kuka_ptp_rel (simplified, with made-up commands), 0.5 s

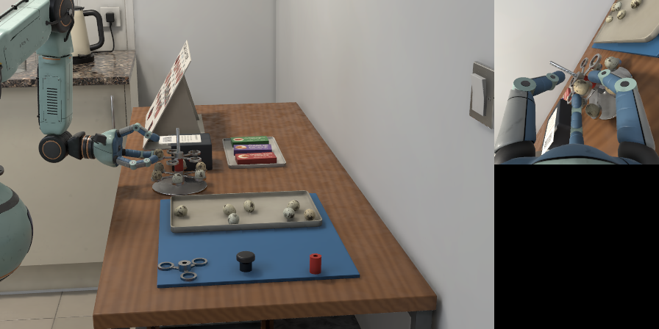R joints -42 61 114 -98 93 -2, 454 114 102, 76 -65 -2, -3 0 -100, 42, tips 0 -29 146, 25 14 147, -26 15 147. Torso joints 291. Base. Camera -391 -1524 637, 54 79 -30, 82 -57 -1

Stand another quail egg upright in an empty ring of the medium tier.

PTP_REL {A1 9.27, A2 -0.72, A3 20.67, A4 -29.39, A5 9.82, A6 15.12}
GRIP(42.2)
